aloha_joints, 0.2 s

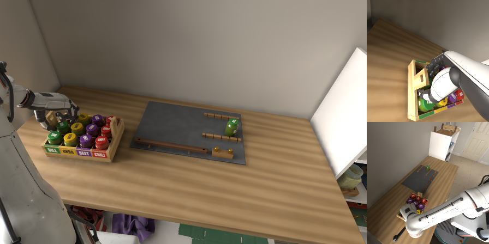R joints -44 23 104 -64 61 85, 570 316 99, 0 -2 -100, 88 -48 1, 60, tips 22 25 177, 34 107 179, 9 107 178, -14 57 91, -30 55 83. Torso joints 521. Base. Camera -43 -206 743, 74 2 -67, 9 -99 7
[-0.762, 0.401, 1.807, -1.118, 1.065, 1.489, 0.44, 0.022, 0.025, 0.177, 0.034, 0.107, 0.179, 0.009, 0.107, 0.178, -0.014, 0.057, 0.091, -0.030, 0.055, 0.083, 0.521, 0.000, 0.000, 0.000]

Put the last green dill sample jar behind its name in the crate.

[-0.762, 0.378, 1.795, -1.108, 1.093, 1.449, 0.44, 0.022, 0.025, 0.177, 0.034, 0.107, 0.179, 0.009, 0.107, 0.178, -0.014, 0.057, 0.094, -0.030, 0.056, 0.083, 0.521, 0.000, 0.000, 0.000]
